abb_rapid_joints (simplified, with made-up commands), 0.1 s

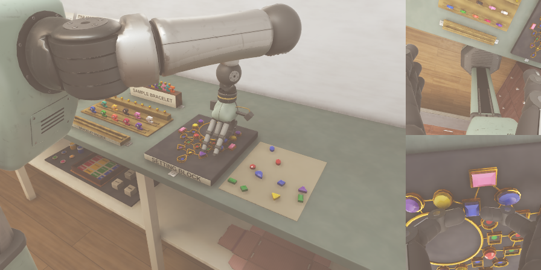R joints 94 50 -114 93 -71 5 -34, 521 -331 34, -6 2 -100, -97 24 7, 17, tips 0 -19 129, 23 95 136, 0 15 130, -23 90 139. L joints 152 5 -140 72 -85 69 -139, 542 142 495, 0 0 -100, 0 -100 0, 126, tips 0 76 145, 23 -74 147, 0 -74 147, -23 -74 147. Torso joints 728. Base. Camera -313 -558 589, 80 29 -53, 33 -94 -1
T_ROB_R: MoveAbsJ [94.3,49.8,-114.4,92.8,-70.7,4.8,-33.5], v10, fine, tool0;
T_ROB_R: g_MoveTo 16.6;
T_ROB_R: Set_thumb [0.0,-18.9,129.1];
T_ROB_R: Set_index [23.0,95.0,135.7];
T_ROB_R: Set_middle [0.0,15.5,130.3];
T_ROB_R: Set_ring [-23.0,89.8,139.2];
T_ROB_L: MoveAbsJ [152.0,4.6,-140.0,72.4,-84.6,69.0,-139.0], v10, fine, tool0;
T_ROB_L: g_MoveTo 126.1;
T_ROB_L: Set_thumb [0.0,75.7,144.9];
T_ROB_L: Set_index [23.0,-74.1,146.5];
T_ROB_L: Set_middle [0.0,-74.1,146.5];
T_ROB_L: Set_ring [-23.0,-74.1,146.5];
Set_torso [728.1];
Set_base [0.0,0.0,0.0];

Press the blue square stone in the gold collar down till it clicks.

T_ROB_R: MoveAbsJ [94.4,50.0,-114.4,93.3,-70.6,4.2,-33.3], v20, fine, tool0;
T_ROB_R: g_MoveTo 17.4;
T_ROB_R: Set_thumb [0.0,-20.0,129.2];
T_ROB_R: Set_index [23.0,95.3,135.7];
T_ROB_R: Set_middle [0.0,15.9,130.3];
T_ROB_R: Set_ring [-23.0,90.3,138.7];
